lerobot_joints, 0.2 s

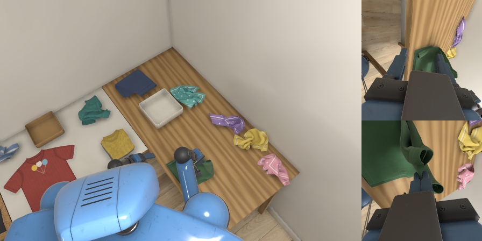R joints -19 4 115 -26 -107 -33, 485 -180 945, 29 -35 -89, 58 -68 46, 6. L joints 2 -8 107 40 -68 34, 499 96 883, 50 -58 -64, 41 -49 77, 60. Torso joints 713. Base. Camera -149 -208 2378, 52 9 -85, 10 -99 -5
{"right_j1.pos": -18.5, "right_j2.pos": 4.4, "right_j3.pos": 115.5, "right_j4.pos": -26.5, "right_j5.pos": -107.4, "right_j6.pos": -32.6, "right_grip.pos": 6, "left_j1.pos": 1.9, "left_j2.pos": -7.6, "left_j3.pos": 106.8, "left_j4.pos": 40.2, "left_j5.pos": -68.4, "left_j6.pos": 33.5, "left_grip.pos": 64, "t1.pos": 712.9, "forward.pos": 0.0, "left.pos": 0.0, "turn_left.pos": 0.0}

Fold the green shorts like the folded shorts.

{"right_j1.pos": -23.0, "right_j2.pos": 2.5, "right_j3.pos": 116.1, "right_j4.pos": -30.3, "right_j5.pos": -106.6, "right_j6.pos": -29.2, "right_grip.pos": 7, "left_j1.pos": 1.9, "left_j2.pos": -7.6, "left_j3.pos": 106.8, "left_j4.pos": 40.2, "left_j5.pos": -68.4, "left_j6.pos": 33.5, "left_grip.pos": 64, "t1.pos": 712.9, "forward.pos": 0.0, "left.pos": -0.1, "turn_left.pos": 0.0}
